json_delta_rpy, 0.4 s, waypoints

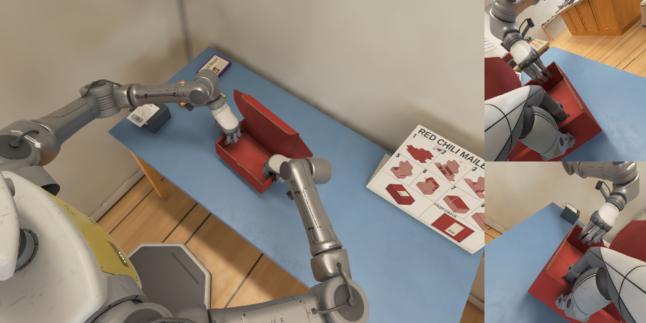R 623 -114 906, 0 0 -100, -1 100 0, 3, tips 17 41 133, 24 60 136, 5 60 136, -12 60 131. L 622 120 905, 0 0 -100, 0 100 0, 3, tips 17 -40 134, 26 -59 135, 7 -60 135, -11 -60 131. Base. Camera 239 -295 1828, 34 29 -89, 70 -71 3

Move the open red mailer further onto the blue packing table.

{"right": {"position": {"x": -1.1, "y": 0.1, "z": -37.6}, "rotation": {"roll": -0.2, "pitch": -0.2, "yaw": -0.4}, "grip": 0.00, "thumb": {"thumb_x": 0.0, "thumb_y": 39.0, "thumb_z": -22.0}, "index": {"index_x": -2.9, "index_y": -25.1, "index_z": -12.1}, "middle": {"middle_x": 0.0, "middle_y": -13.0, "middle_z": -6.2}, "ring": {"ring_x": 0.5, "ring_y": -6.6, "ring_z": -2.3}}, "left": {"position": {"x": -2.4, "y": 0.2, "z": -37.2}, "rotation": {"roll": 0.0, "pitch": 0.1, "yaw": 0.1}, "grip": 0.00, "thumb": {"thumb_x": 5.0, "thumb_y": -42.0, "thumb_z": -24.0}, "index": {"index_x": -5.5, "index_y": 23.7, "index_z": -12.7}, "middle": {"middle_x": -2.0, "middle_y": 13.9, "middle_z": -7.2}, "ring": {"ring_x": 0.0, "ring_y": 6.0, "ring_z": -2.1}}}
